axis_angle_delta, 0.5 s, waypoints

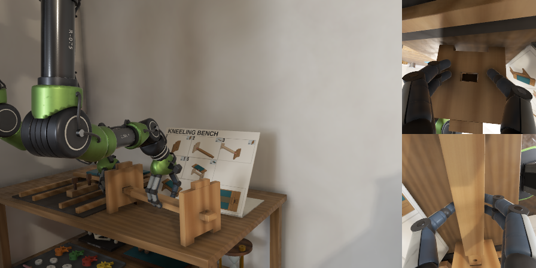R 425 -172 815, -1 -1 -100, -98 18 1, 43, tips 0 -30 145, 12 31 146, -12 31 146. L 470 73 806, -21 -74 -64, 96 -28 0, 66, tips 0 42 146, 12 -41 146, -12 -41 147. Base. Camera -382 -838 1169, 83 54 -14, 54 -84 -2

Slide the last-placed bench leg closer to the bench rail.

right position: 0.0 0.0 0.1; rotation: -0.97 0.21 -0.11 0.1; gripper: 2.8; thumb: 0.0 3.2 -1.2; index: 0.0 -3.1 -1.1; middle: 0.0 -3.1 -1.1
left position: -0.3 -1.7 0.0; rotation: 0.35 -0.76 0.55 0.1; gripper: 6.6; thumb: 0.0 0.0 0.0; index: 0.0 0.0 0.0; middle: 0.0 0.0 0.0
base: 0.0 0.0 0.0
